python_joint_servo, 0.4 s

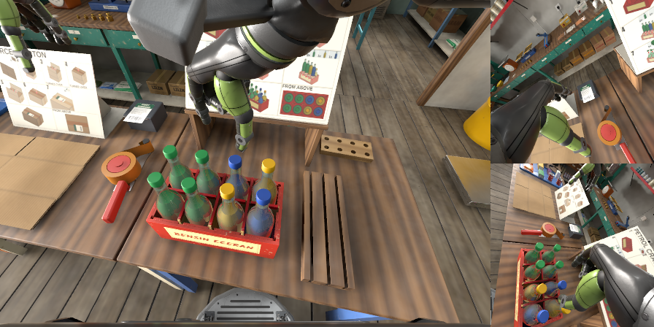R joints 127 27 -83 121 100 -70 57, 317 34 401, 0 1 -100, 71 71 1, 40, tips 15 9 124, 15 84 126, 6 44 75, -10 40 66, -21 39 59. L joints 106 63 -69 87 80 -91 23, 521 388 416, 0 0 -100, -100 -1 0, 96, tips 15 12 123, 21 -106 124, 4 -106 125, -13 -107 122, -28 -104 102. Torso joints 457. Base. Head 0 52. Camera 98 2 599, 62 0 -79, 0 -100 0
right.servo_j([2.208, 0.473, -1.445, 2.116, 1.741, -1.218, 0.996])
right.gripper.move(0.040)
right.move_thumb(0.015, 0.009, 0.124)
right.move_index(0.015, 0.084, 0.126)
right.move_middle(0.006, 0.044, 0.075)
right.move_ring(-0.010, 0.040, 0.066)
right.move_little(-0.021, 0.039, 0.059)
left.servo_j([1.843, 1.100, -1.212, 1.519, 1.403, -1.587, 0.395])
left.gripper.move(0.096)
left.move_thumb(0.015, 0.012, 0.123)
left.move_index(0.021, -0.106, 0.124)
left.move_middle(0.004, -0.106, 0.125)
left.move_ring(-0.013, -0.107, 0.122)
left.move_little(-0.028, -0.104, 0.102)
torso.move(0.457)
base.move(0.000, 0.000, 0.000)
head.move(0.001, 0.901)

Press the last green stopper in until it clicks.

finish()
